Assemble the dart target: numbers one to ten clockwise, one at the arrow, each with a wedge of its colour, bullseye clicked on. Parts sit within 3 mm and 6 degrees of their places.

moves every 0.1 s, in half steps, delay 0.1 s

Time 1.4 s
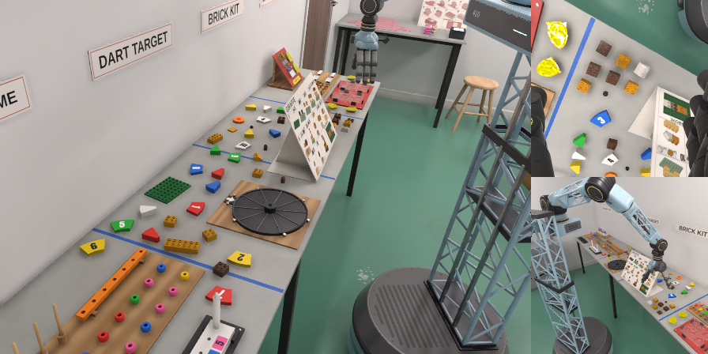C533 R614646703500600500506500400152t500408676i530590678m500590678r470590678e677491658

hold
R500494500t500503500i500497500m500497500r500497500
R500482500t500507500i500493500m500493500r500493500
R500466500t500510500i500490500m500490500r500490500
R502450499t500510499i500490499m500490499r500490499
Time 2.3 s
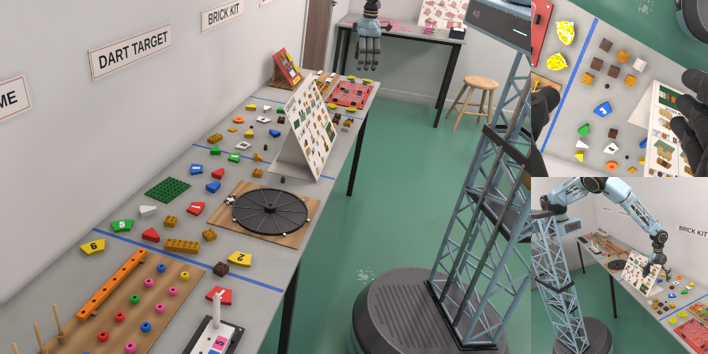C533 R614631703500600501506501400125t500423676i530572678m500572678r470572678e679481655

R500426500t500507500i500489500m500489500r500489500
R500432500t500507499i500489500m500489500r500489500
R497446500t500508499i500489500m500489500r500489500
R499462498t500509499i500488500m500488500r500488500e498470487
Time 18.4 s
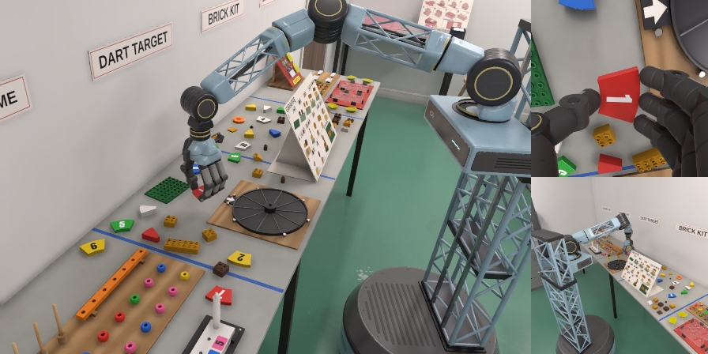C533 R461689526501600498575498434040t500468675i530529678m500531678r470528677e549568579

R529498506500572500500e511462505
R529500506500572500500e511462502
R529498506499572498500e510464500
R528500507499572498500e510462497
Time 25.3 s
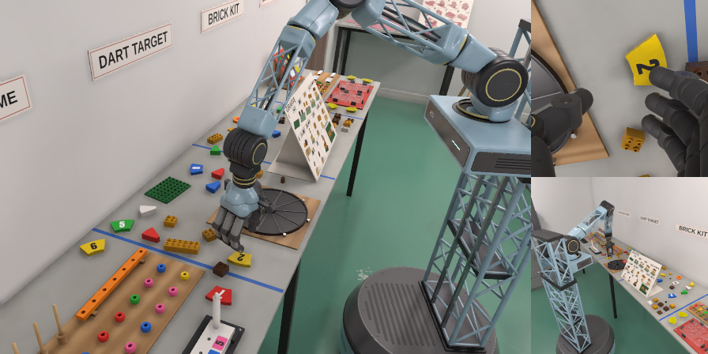C533 R493695479500600505435504424057t500459676i530539678m500539678r470538678e549544535

hold
hold
hold
R503498508
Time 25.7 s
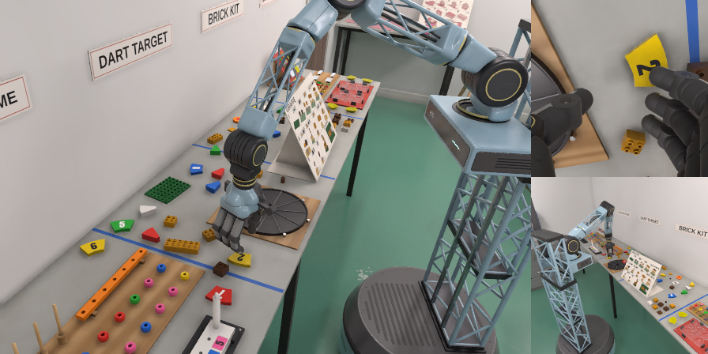C533 R493695480499600505434503425057t500459676i530539678m500539678r470538678e549544535

R505500511
R504512509
R502524503
R503526500
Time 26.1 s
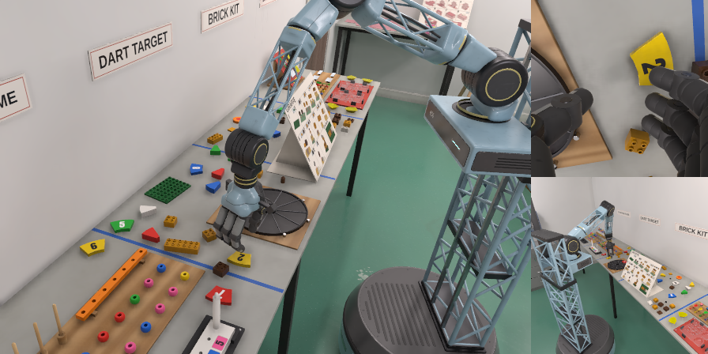C533 R494696481499600505434503425057t500459676i530539678m500539678r470538678e549543536

R501516502
R501506502
R500502500
hold
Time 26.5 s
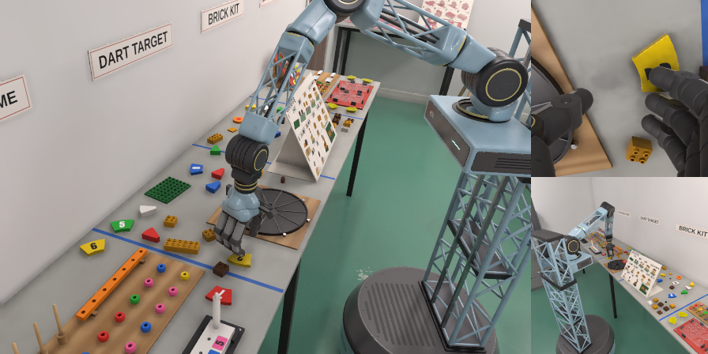C533 R494700481499600505434503425057t500459676i530539678m500539678r470538678e548546535

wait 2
R500500500
R500502500
hold
R500504500
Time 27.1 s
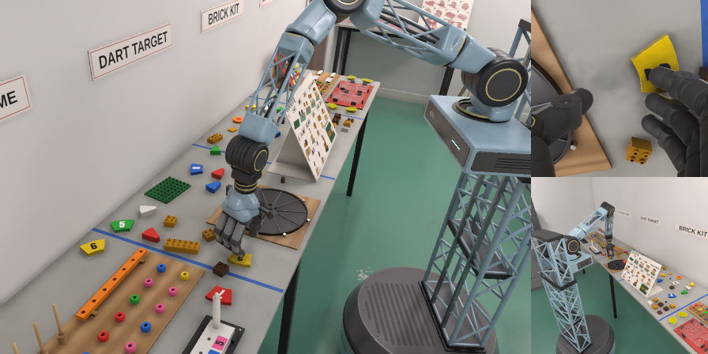C533 R494700481499600505434503425057t500459676i530539678m500539678r470538678e548546535

R502504499
R507504500
R516504498
R522504496
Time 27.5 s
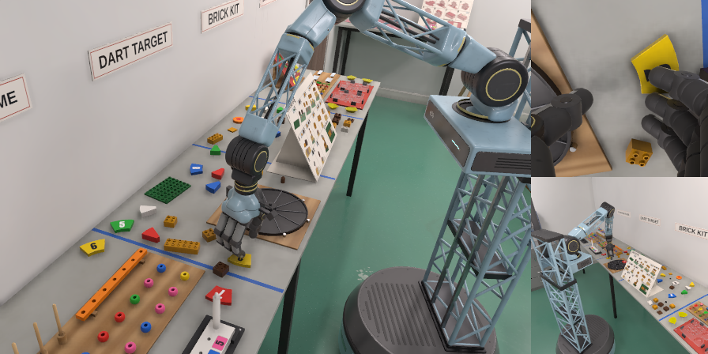C533 R495701481499600505434503425057t500459676i530539678m500539678r470538678e548546535

R528504494
R530504493
R526504495i500501501
R520504497
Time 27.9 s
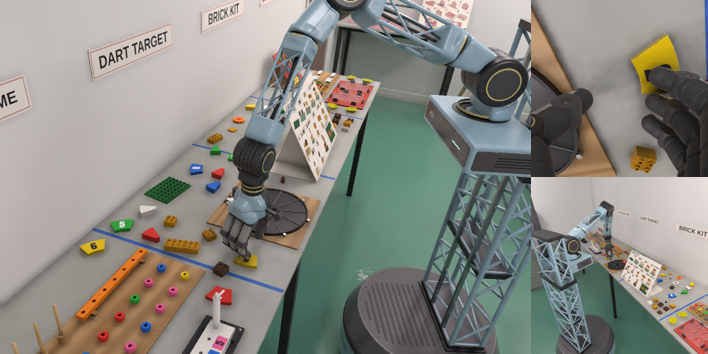C533 R499701480499600504434503425057t500459676i530539678m500539678r470538678e549544534

R512504499
R507504500
hold
hold
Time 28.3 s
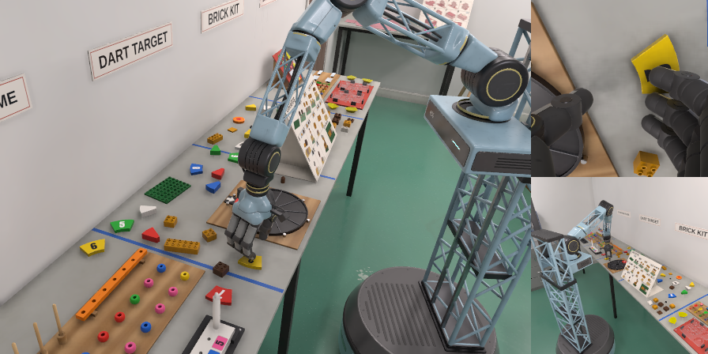C533 R502701480499600504434502425057t500459676i530539678m500539678r470538678e549542533

Ri500501501
R503502500
R503494500
R500484497502496499500
R497476480499482498500
R497476462496466498500i500499500
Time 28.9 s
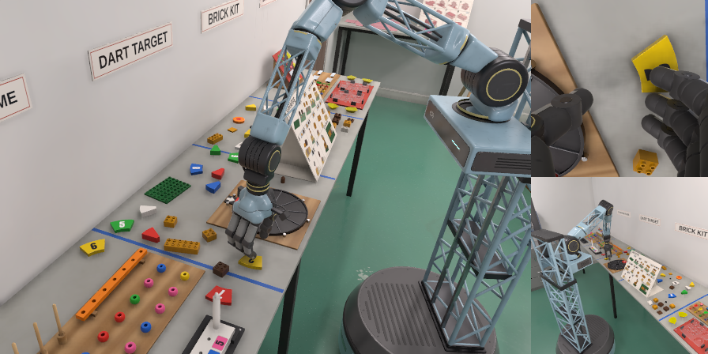C533 R502699479500600504435503424057t500459676i530540679m500539678r470538678e550541533

R498486447494454499500
R498496447494454499500
R498502460494464499500
R497504475497476500500
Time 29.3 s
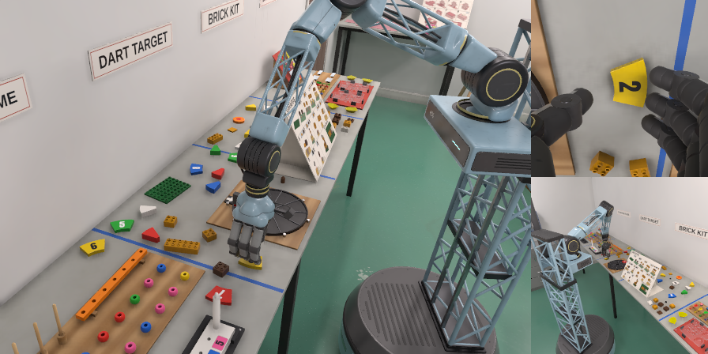C533 R502696469500600501461501408057t500459676i530539679m500539678r470538678e549543534

R500504490
hold
hold
hold
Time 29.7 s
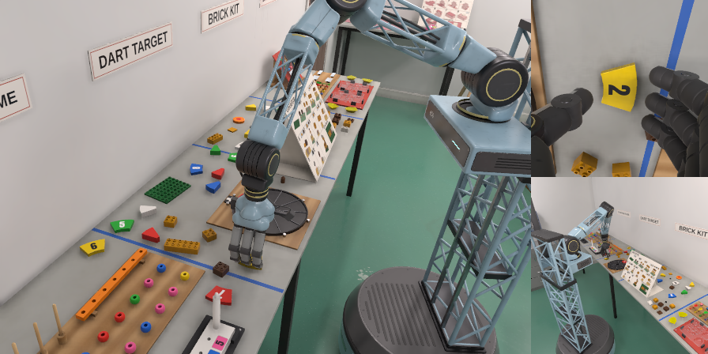C533 R501697467500600500468500405057t500459676i530539679m500539678r470538678e548546533

R497508500497498500500e494514512
R496520498497496500500
R497530500
R498534501
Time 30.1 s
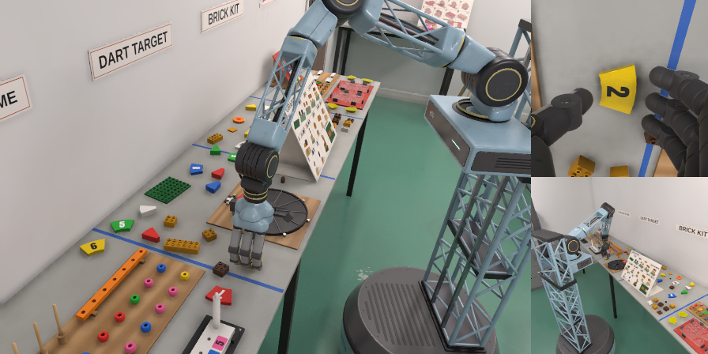C533 R501699467500600499469499405057t500459676i530539679m500539678r470538678e547548535

R500528500
R500518500498500501500
R500506500
hold
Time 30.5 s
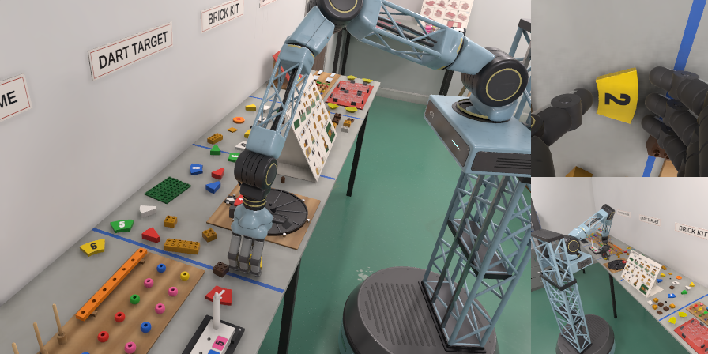C533 R501704467500600499469499405057t500459676i530539679m500539678r470538678e546551533

hold
Rt500503500i500495500m500496500r500496500
Rt500507500i500492500m500493500r500492500
Rt500510500i500489499m500490500r500489500
Rt500512500i500494500m500494500r500494500
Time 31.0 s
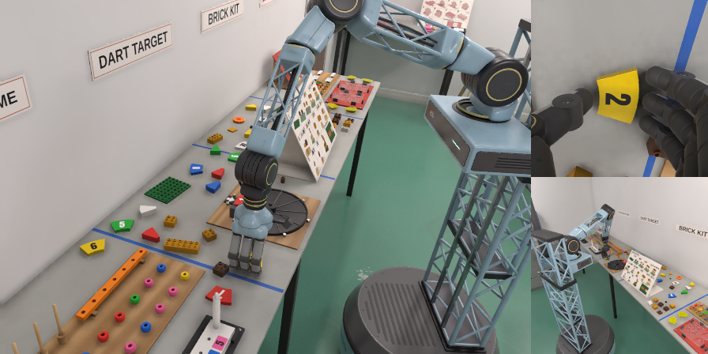C533 R501704467500600499469499405050t500461676i530534679m500534678r470534678e546551533

Rt500505500i500494500m500495500r500494500
Rt500501500i500499500m500499500r500499500
Rt500502499i500499499m500497499r500498499
Rt500504499i500498499m500496499r500498499
hold
Rt500505499r500498500
